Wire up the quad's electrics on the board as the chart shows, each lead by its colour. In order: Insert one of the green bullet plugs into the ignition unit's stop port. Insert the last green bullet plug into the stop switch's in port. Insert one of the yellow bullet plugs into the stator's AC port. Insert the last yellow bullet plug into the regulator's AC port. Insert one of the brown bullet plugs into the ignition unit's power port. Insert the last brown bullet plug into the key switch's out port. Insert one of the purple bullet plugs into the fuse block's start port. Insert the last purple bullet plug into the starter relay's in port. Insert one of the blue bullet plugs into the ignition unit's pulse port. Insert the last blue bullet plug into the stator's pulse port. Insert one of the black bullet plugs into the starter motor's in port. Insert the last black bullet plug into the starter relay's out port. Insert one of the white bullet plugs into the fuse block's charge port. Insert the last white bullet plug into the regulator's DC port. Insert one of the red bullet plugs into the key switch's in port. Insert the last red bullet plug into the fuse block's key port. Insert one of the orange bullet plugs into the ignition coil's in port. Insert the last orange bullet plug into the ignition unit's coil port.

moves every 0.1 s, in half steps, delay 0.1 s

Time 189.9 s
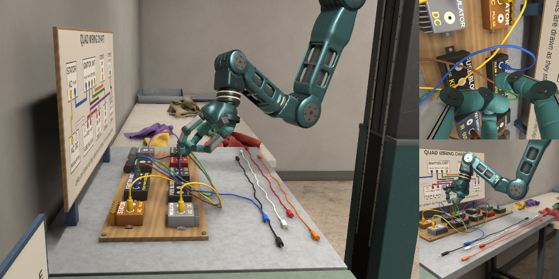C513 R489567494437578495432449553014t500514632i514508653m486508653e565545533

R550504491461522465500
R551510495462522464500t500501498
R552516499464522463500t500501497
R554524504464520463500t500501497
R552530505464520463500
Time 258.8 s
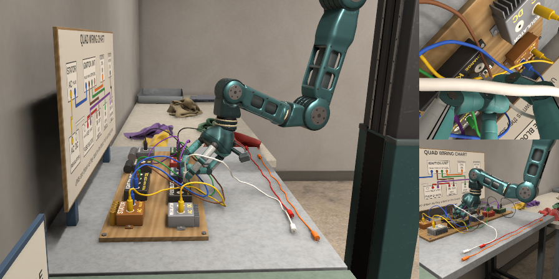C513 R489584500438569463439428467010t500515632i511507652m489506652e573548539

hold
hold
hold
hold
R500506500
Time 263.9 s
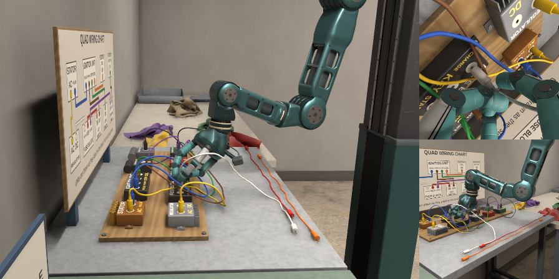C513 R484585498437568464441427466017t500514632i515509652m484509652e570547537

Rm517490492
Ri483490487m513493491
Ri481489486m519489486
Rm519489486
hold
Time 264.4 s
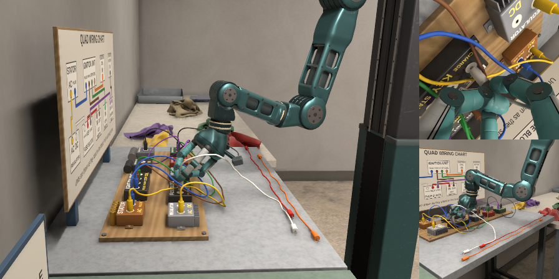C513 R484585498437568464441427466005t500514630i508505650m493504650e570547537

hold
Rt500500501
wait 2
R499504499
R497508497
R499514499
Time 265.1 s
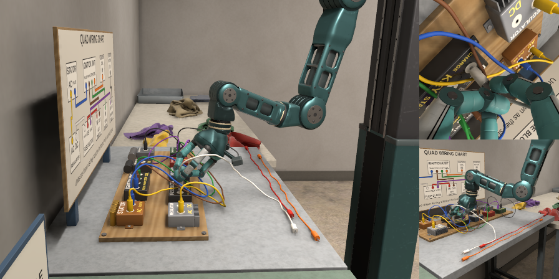C513 R484585498437568464441427466005t500515630i508505650m493504650e570547537

R500520500
R500526500
R501532501501500499500
R503536500
R503534500
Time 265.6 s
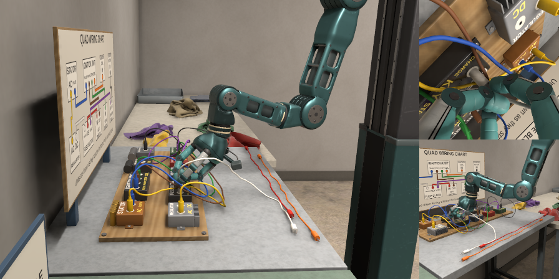C513 R483587498435567463442425467005t500515631i508505650m493504649e570547537

R503532500
R504528501
R504510501
R503496500t500499500
R503494500
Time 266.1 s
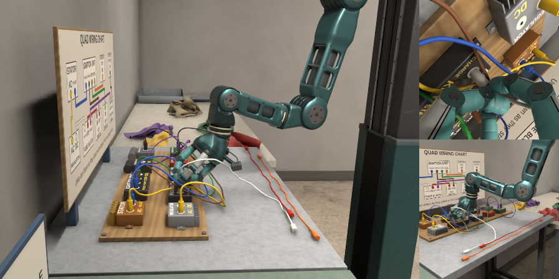C513 R483587498435567463442426467005t500515630i508505650m493504649e570547537

R503496500t500500501
hold
hold
Rt500499502i510506499m490506499
Rt500499503
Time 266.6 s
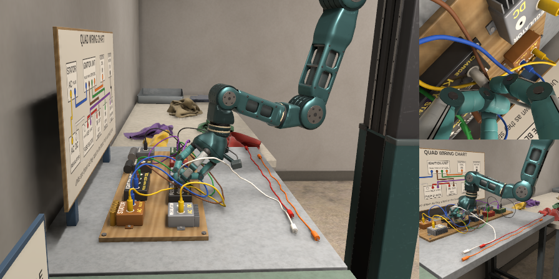C513 R484587498436568464441427466006t500516631i508505650m493504650e570547537

Ri510506499m490506499
Rt500499502i505503502m495503502
Rt500499499i499499503m500500503
Rt500500498i497498503m503498503
Ri496498502
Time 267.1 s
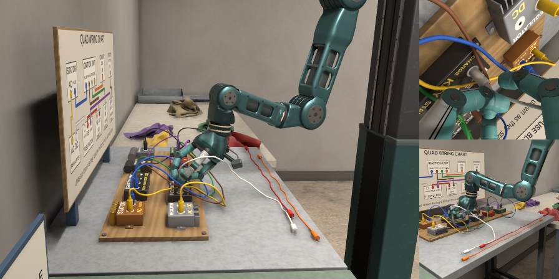C513 R484587498436568464441427466020t500515632i518510650m483510650e570547537

Rt500500499m502499501
Rm501499501
hold
hold
R515482510497500503500
R534464520496500507500t500500501
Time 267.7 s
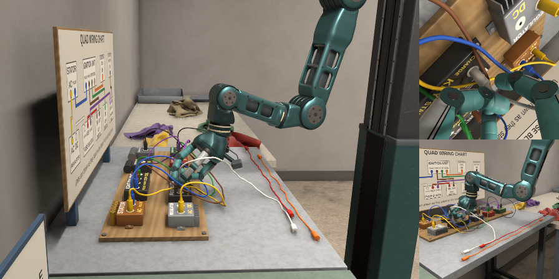C513 R484586498436568464441427466015t500515630i514508652m486508653e570547537

R558444531493500513500
R573432538488502514500
R584436535483510508500t500499501
R558462519484510501500t500499502
hold
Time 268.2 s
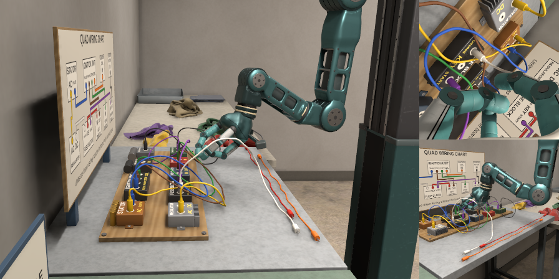C513 R501572506430559460446419476014t500514632i514508652m486508653e587550544

Rt500499502
R496502499t500500501
Rt500501497
R508500500497504497500
R520500500492508491500
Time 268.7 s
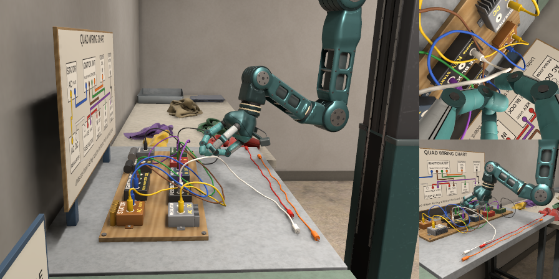C513 R501571506430558460445419479014t500514632i514508652m486508653e589550545

R527502499487512487500t500500499
R528504498486514486500
R527504496487514487500
R527502496487512487500
R531508492483516480500
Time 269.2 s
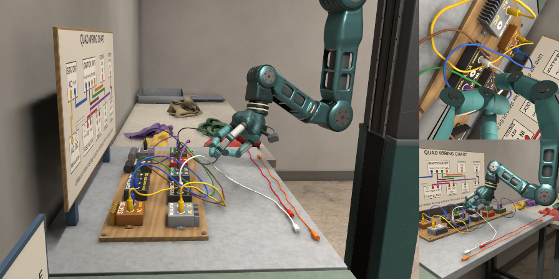C513 R508572505431562461435424494015t500515630i514508652m486508653e593550546

R536518485478524471500t500500501
R539526479475528463500
R539528477474530461500t500500501
R539526477474530459500t500500501
R539522477474530459500t500499502
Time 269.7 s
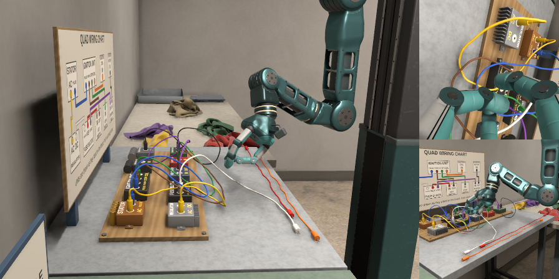C513 R518577501442572462419447524015t500515631i514508652m486508653e595550547

R539518477477528459500
R539518477477528459500t500499502
R536516477475528457500t500500501
R536514477477528456500t500501497
R533512476478528457500
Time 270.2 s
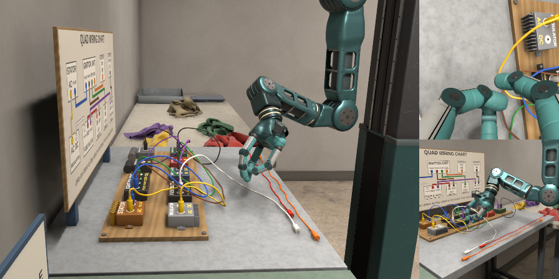C513 R527582495459581459416483551014t500513634i514508652m486508653e597550548

R533510476478528457500
R534508478479528456500t500500499
R534506478478528454500
R534504478479528456500
R533504479479526456500
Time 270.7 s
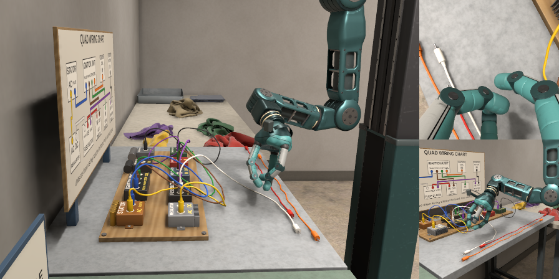C513 R538585488483585449437530571015t500515630i514508652m486508653e599550548

R531502478479526456500
R530502479479526456500t500500501
R529504481479526456500
R527506482481526457500t500500501
R524514485485524464500t500500501
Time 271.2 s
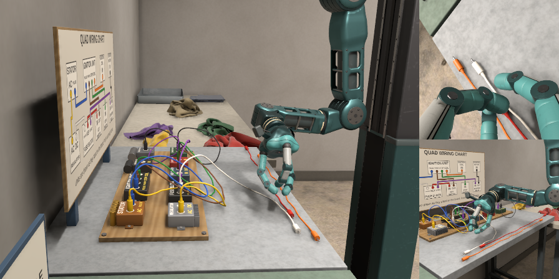C513 R546585482503577436473562574015t500515631i514508652m486508653e603549549

R520528489486522474500t500499501
R514532495490516484500t500499502
hold
R501504499
Rt500501497
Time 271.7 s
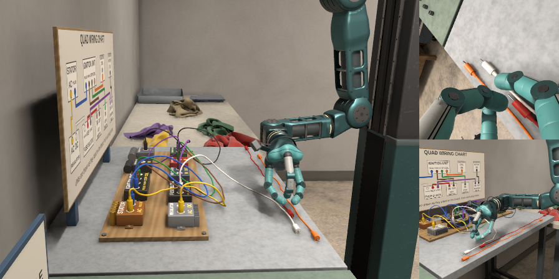C513 R550590480506571429494571570014t500514633i514508652m486508653e608548551

hold
R503506489
R509518466t500500499
R511530451
R511538448
R508536459
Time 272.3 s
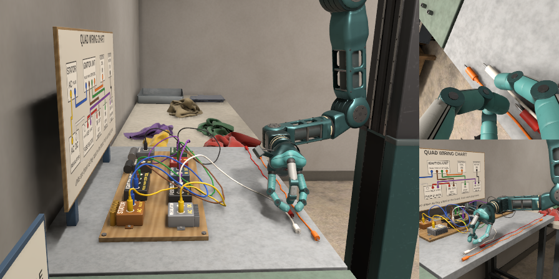C513 R552594474506571430494571571015t500515630i514508652m486508653e606549552

R505530476
R502522490t500500501
R500518497
R501512499t500500501
Rt500500501
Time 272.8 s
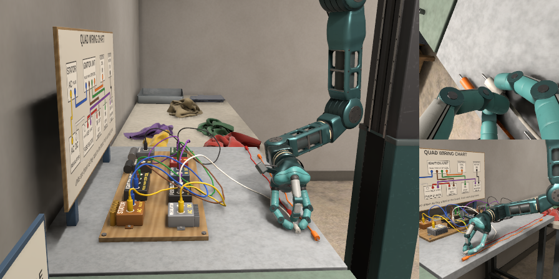C513 R553601468506571429494571570014t500515630i514508652m486508653e602549552

Rt500499502
Ri500500501
Rt500499502
Rt500501499i481489489m518489489
Rt500499497i481489487m519489487
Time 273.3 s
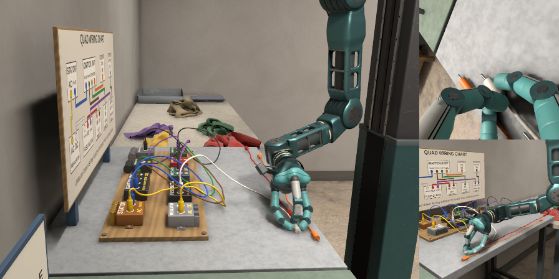C513 R553601468506570429494571570013t500514633i513507652m487508652e602549552

Rt500495499i483490488m518490488
Rt500498497i484491489m517491489
Rt500502497m516491490
Rt500504498
Ri484491490
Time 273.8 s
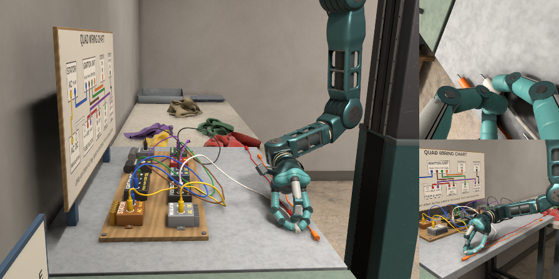C513 R553602468506571429494571570009t500513629i511506651m489507651e602549552

hold
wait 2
R498476507
R494450514501496504500
R479434515500490517500
R463436511501484530500
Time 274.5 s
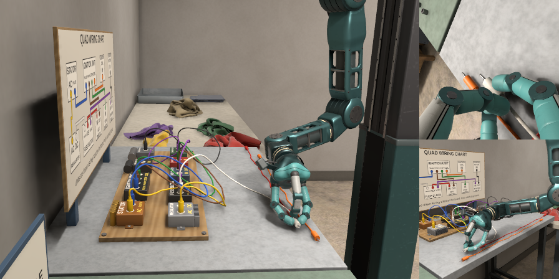C513 R553597469506571430493570571011t500515629i511506651m489507651e603549553

R452452502502478542500
R448472492503476550500
R446482488502476551500
R448482489502476551500
R448478495505474551500
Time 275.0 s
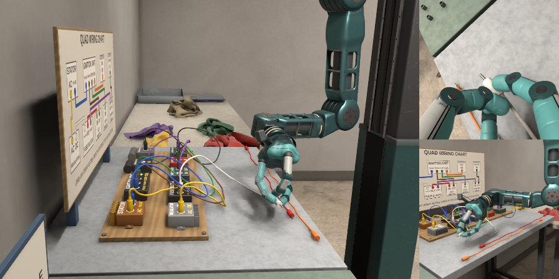C513 R540586469492572431455559567011t500515629i511506651m489507651e597550549

R449472499508474551500
R446466502511474551500
R445464506513474548500
R442462509518474547500
R442462512522476546500
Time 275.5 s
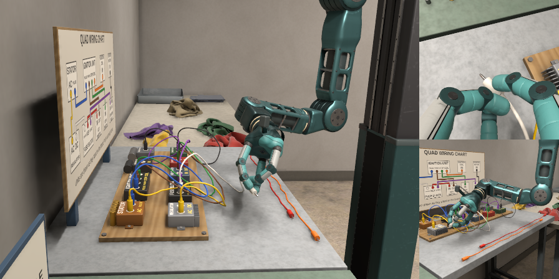C513 R526578469476569432421526555011t500515629i511506651m489507651e587550544

R445462512525478546500
R449464511529482544500
R453466506532484544500
R457470505533488546500
R460472505535490544500
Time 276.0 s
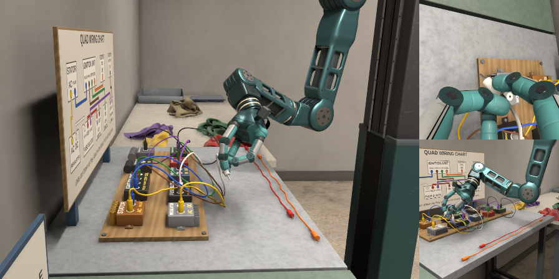C513 R512569472459571443410479539011t500515629i511506651m489507651e575549539

R460476505536492543500
R460482505536494543500
R460486505538494544500
R460494508540494542500
R457502508540494539500
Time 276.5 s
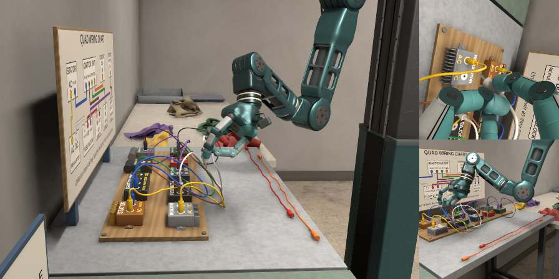C513 R502564474437566459423440521011t500515629i511506651m489507651e572547533

R453526509542494532500
R453550509542492523500
R463574505534494503500
R476586501520496486500
R487576501510500479500
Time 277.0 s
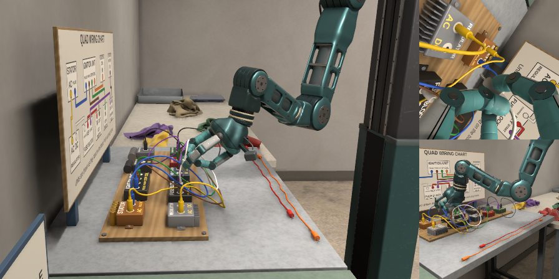C513 R489572476423560477442420488011t500515629i511506651m489507651e570546528

R496558501505500482500
R499530501503500489500
R500512500
hold
hold
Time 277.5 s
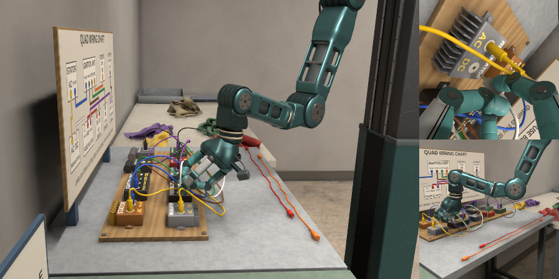C513 R488585477431570480432428483011t500515629i511506651m489507651e566544526

hold
R499506499
R500512500
R500514500500500503500
R499514501
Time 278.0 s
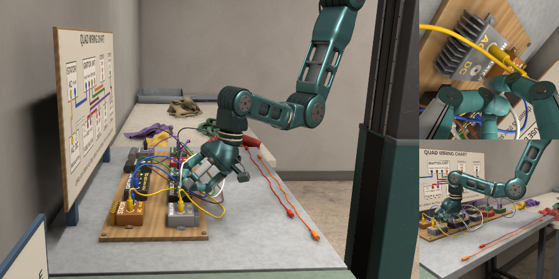C513 R488586476431570480432428483011t500515629i511506651m489507651e566544526

R497512500500500500500
R497510497
R497510497
R499512499
R499514499
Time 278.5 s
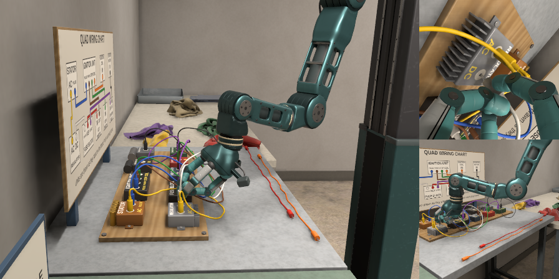C513 R487589477430569480433427484011t500515629i511506651m489507651e567545526

R499516499
hold
R499512499
hold
hold
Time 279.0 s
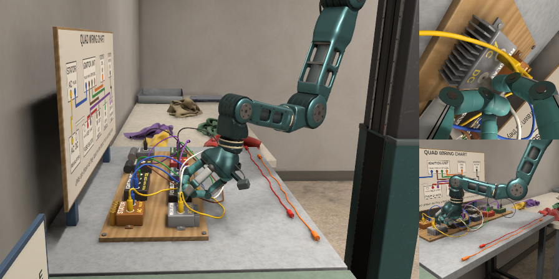C513 R488590477430568480433427484011t500515629i511506651m489507651e567545527

Rt500500503i502501499m498501499
Ri510506499m490506499
Rt500499503i510506498m490506498
Rt500499502i511506499m491505499
Rt500499502i503502502m500500501
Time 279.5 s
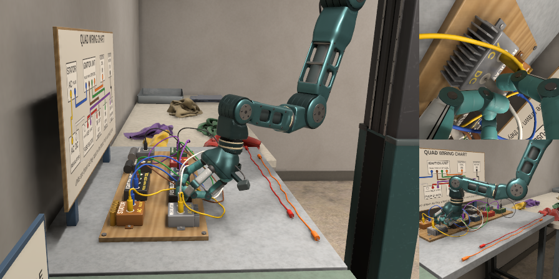C513 R488591477430569480433428484021t500514632i517510648m480511649e567545527

Rt500500501i499499503m504498502
Rt500501497m505497501
Ri497499502
Rm502499501
hold
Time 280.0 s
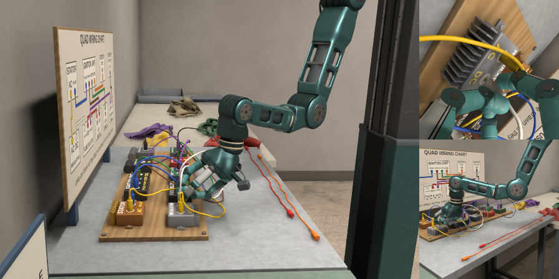C513 R488591477430569480433427483018t500515630i516509651m483510651e567545527

Rm501499501
hold
Ri501500501
R496488499
R496478499503502500500t500500501
R492472497
R493476496501500501500
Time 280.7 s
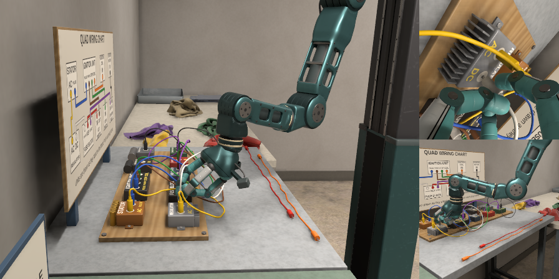C513 R487589477430569481433428483016t500515630i514508652m484509652e567544526

R493484498t500500501
R496490499500500503500t500500501
Rt500500501
Rt500500501
hold
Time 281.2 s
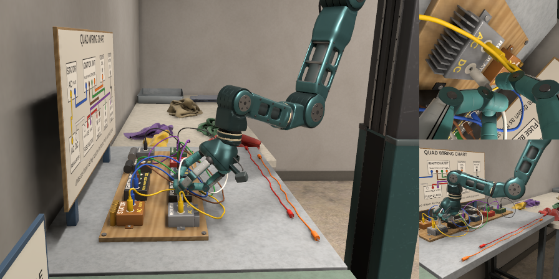C513 R486585476429568481434427483016t500514633i515509652m484509652e566544525

Rt500501497
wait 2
Rt500501498
Ri483490492m517490493
hold
Rm515491492
Ri483490489m518490488
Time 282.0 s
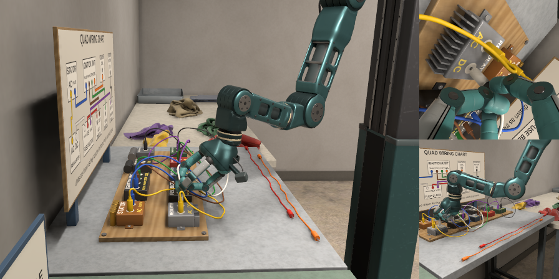C513 R486585476429568481434427483006t500515630i508505650m491505650e566544525

Rt500500501m519489487
hold
Rt500499502
hold
Rt500499503
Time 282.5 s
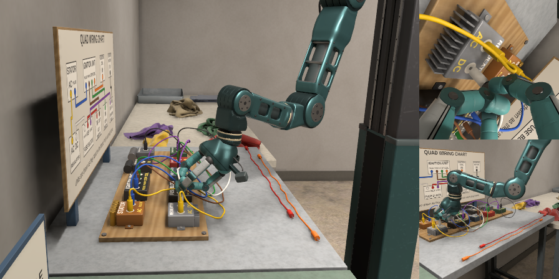C513 R486585476429568481434427483006t500516630i507504650m491505650e566544525

hold
hold
hold
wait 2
R497506500
R496510501
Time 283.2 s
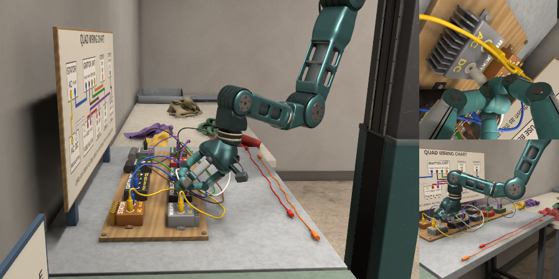C513 R486585476429568481434427483006t500516631i507504650m491505650e566544525

R496516501501500499500
R499522501
R500526500
R501532501
R499534501
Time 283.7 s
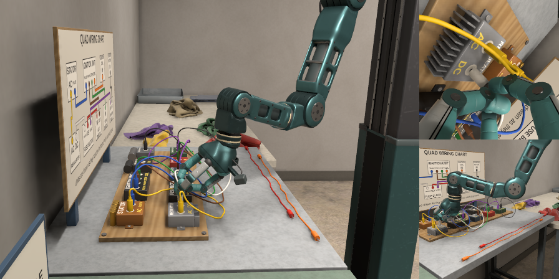C513 R486587476429568481435426483007t500516631i507504649m491505650e565544525

R499536501
R499536501
R500532503
R500514503
R499498501t500497503
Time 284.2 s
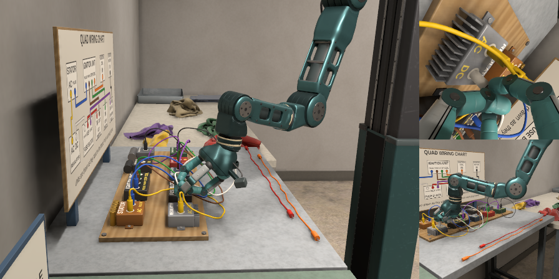C513 R486587476428566480436425484007t500517631i507504649m491505650e566544525

R497498500
R499500501t500498502
Rt500499499
hold
hold
